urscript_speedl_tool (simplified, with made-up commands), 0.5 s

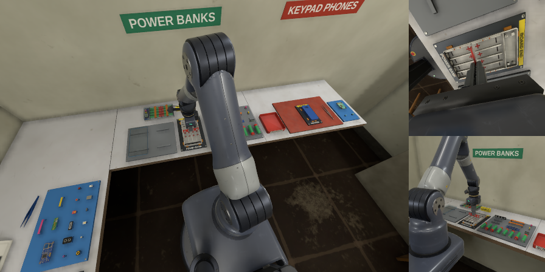R -73 684 509, 0 100 0, -20 0 98, 2. Base. Camera 1525, 0 83 56, 100 0 0

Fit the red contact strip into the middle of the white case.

speedl(in_tool([-0.001, -0.003, 0.027, 0.00, 0.00, 0.00]), a=5)
rq_move(254)
set_base([0.000, 0.000, 0.000])
